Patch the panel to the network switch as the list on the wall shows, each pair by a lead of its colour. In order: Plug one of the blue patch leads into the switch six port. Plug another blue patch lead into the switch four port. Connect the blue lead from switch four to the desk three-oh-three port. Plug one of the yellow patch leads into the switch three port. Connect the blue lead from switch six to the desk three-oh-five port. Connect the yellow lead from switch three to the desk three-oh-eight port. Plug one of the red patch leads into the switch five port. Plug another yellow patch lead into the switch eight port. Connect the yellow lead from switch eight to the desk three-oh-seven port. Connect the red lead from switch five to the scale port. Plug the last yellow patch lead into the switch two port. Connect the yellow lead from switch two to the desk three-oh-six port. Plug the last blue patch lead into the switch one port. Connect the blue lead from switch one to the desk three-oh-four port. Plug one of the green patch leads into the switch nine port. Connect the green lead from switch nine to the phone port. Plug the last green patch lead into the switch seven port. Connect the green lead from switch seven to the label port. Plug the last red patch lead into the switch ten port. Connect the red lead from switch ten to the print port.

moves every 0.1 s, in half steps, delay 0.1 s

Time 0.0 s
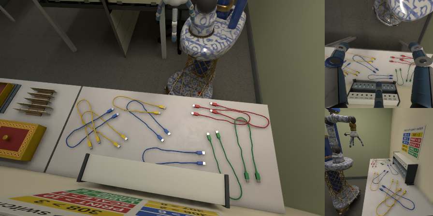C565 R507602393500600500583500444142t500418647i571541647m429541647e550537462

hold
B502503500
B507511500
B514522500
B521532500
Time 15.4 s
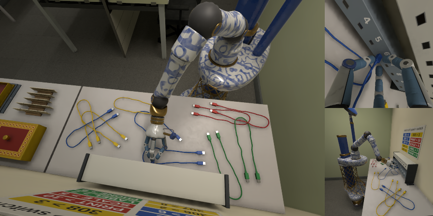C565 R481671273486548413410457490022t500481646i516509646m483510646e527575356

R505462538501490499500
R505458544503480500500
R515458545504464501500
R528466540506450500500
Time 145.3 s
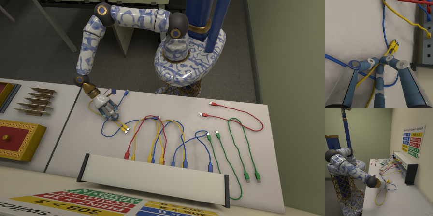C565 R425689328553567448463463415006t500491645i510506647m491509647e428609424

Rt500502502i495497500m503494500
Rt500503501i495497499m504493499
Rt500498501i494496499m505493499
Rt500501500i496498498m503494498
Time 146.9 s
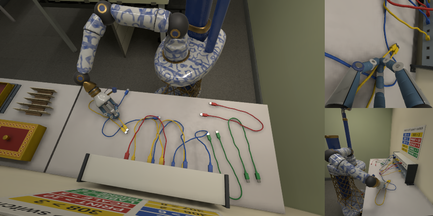C565 R427687331554567449465463414000t500494647i504504648m493508648e428607426

R510492527504450504500t500508496i490492493m511489492
R510496524503444506500i489492493m513489492
R509498522503446506500t500509495i489491492m513489491
R509500522503450506500
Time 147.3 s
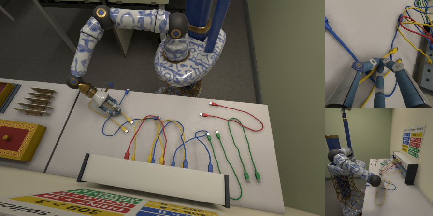C565 R429686338567570477505464407000t500494647i504504647m493508648e427608416

R510508518503466503500
R507516513501482501500
R503518511t500507496i492493494m510491493
R503516508t500505498i495495496m507492495
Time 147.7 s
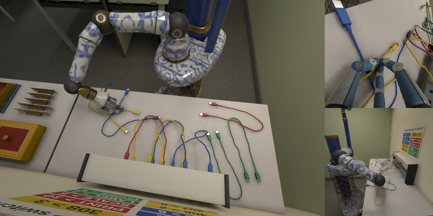C565 R431689342569572489522465409000t500494647i504504647m493507648e427610412

hold
R501506501t500505498i493494496m508492495
Rt500506497i492493495m509491494
Rt500507497i491492494m510490493
Rm511490493
Rt500502498i496495496m506493495
Rt500492499i506500498m497498497
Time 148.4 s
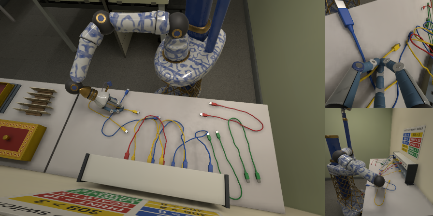C565 R431689342569572489521465409000t500495646i504505647m493508648e427610412

Rt500486500i513504499m491501498
Rt500485501i514506500m489502499
Rt500485503i510505501m489502501
Rt500485504i504502501m489502502
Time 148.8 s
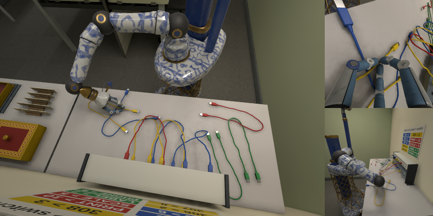C565 R431689342569572489522465409010t500490643i513508646m490509645e427610412

Rt500485505m489501503
R500504500t500485506
R504496498t500494503i497498499m498498501
R508486497t500501500i491495495m506495497
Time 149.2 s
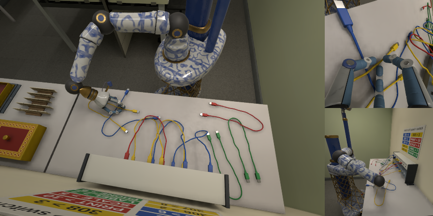C565 R431689342569572489522465409019t500485643i517510646m485510645e427610412

R515482493501502499500t500509496i486492492m514492493
R520478488500506497500i488493493
R531480482498514496500t500495503i508505504m493504504
R539484477498520496500i511507506e502486524
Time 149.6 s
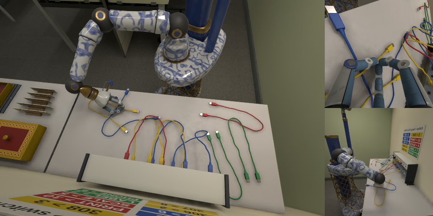C565 R434685341569571488520465408001t500489642i506503640m493503641e428607413

R535488481500518497500e500494523
R525490485500512497500e502492516
R513494493499506499500e502494507
Re500498503
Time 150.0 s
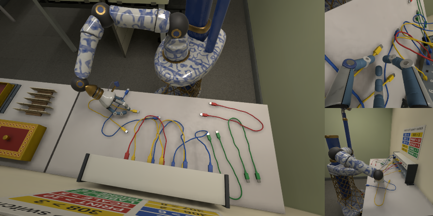C565 R442682336569570479507465407023t500480647i517510646m483509646e428604417

R500500500
hold
hold
hold
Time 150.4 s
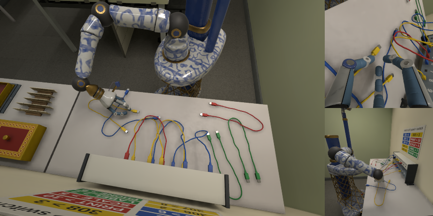C565 R442682336569569478506464407023t500480647i517510646m483510647e428604418

R517510502500494500500
R534520505500486500500
R533522504500486500500
R524522501500492500500
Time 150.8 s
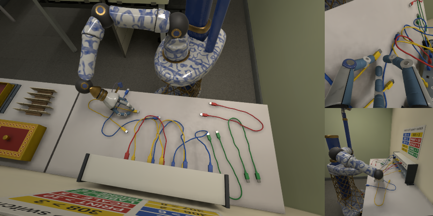C565 R447685336570569482512464407023t500480647i517510646m483510647e428605417

R516520501500496500500
R508518500
hold
R501508499t500500501i498499500m501498500
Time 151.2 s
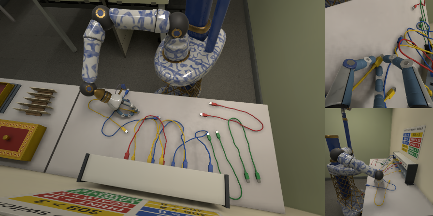C565 R450688337570569485515464408021t500483645i517510646m484510646e427606415

Rt500502501i496498500m503497500
hold
Rt500496502i496498501m498499501
Ri496498500
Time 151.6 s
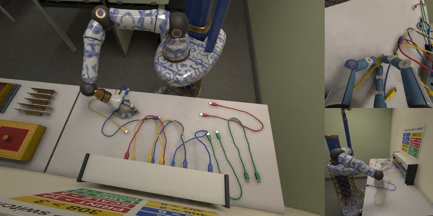C565 R450688337570569485515464408015t500486645i514508647m486510646e427607415

Ri496497500m497499500
Ri495497499
Ri496497500
Ri496498500
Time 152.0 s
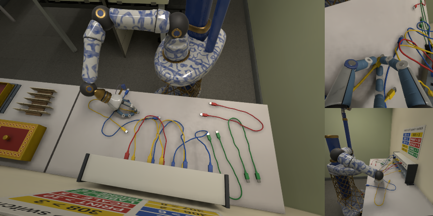C565 R450688337570569485515464408012t500486645i509505647m486511646e428607415

Ri498499500
Rt500501500i495498497m503496498
Rt500502499i493496495m506495497
R501504499
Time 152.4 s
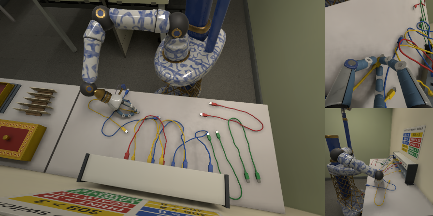C565 R450688337571569485515464408011t500486645i509505647m486510646e427607415

R500496497
R499486499t500503500i492496496
R500476500t500504499m506495497
R500472500t500505498i497499499
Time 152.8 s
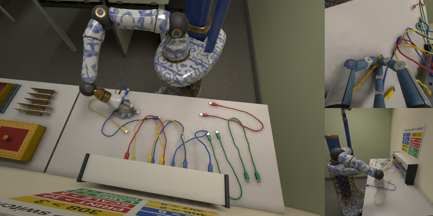C565 R450687336570569484515464408008t500485646i504502644m487509645e428606415

R500476500t500506497i499499500
R500482500m506495497
R500490500
R500496500m506494496
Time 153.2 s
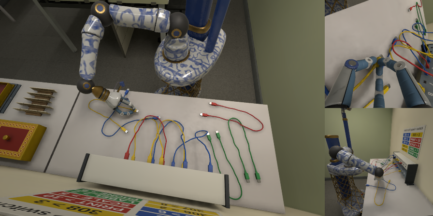C565 R450682336570569484515464408008t500486645i504502645m487509646e428602416

hold
hold
Rt500508496i496497497m509492494e504488493
Rt500509495i495496497m510491494e512460473
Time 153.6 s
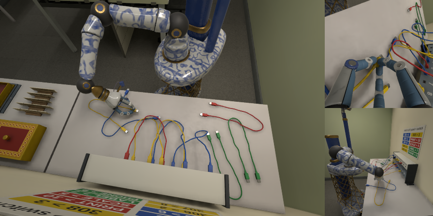C565 R450682336570569484515464408007t500486645i504502645m487509645e429601415

Re520440459
Re524438449
Re529444447
Re531450444
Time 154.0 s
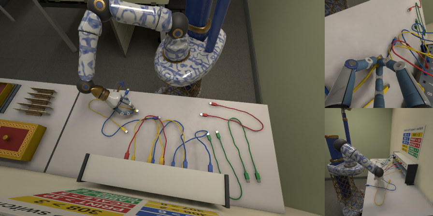C565 R450682336570569484515464408006t500486645i504502644m487509645e432591408

Ri497497498m510490494e533456443
R500498500e534462441
Re537468441
Re537476441
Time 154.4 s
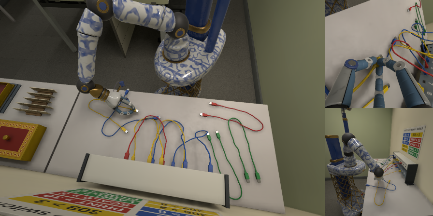C565 R450682336570569484515464408006t500486645i504502644m487509645e439582395

Rt499510495m509489493e538480440
R500490500509502505500e541474451
R501478499526506516500t499510495i498497498
R500462497534512525500
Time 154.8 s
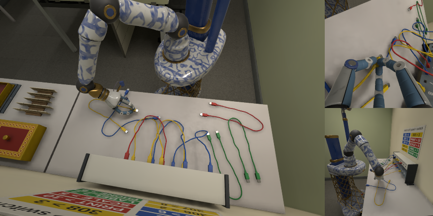C565 R450680337568572487514470406006t500486645i504502644m487508645e447576383

R494446494535514528500t499511494i497497498m511488492
R483430492530514526500t499513493i495496496m513487490
R471414484525514524500t499514492i493495495m515486489
R466404481519514524500t499514492i493495496
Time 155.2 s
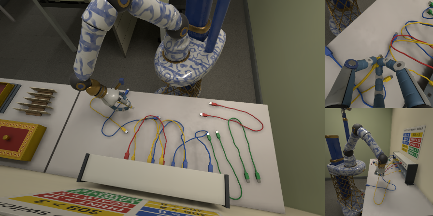C565 R447667335551586500507495400006t500486645i504501644m487508645e461564378

R463400481516514524500t499514492i494495496
R461398482515514525500t499514492
R461400482512516525500
R461400482508516524500t499514492i495495497m515485489
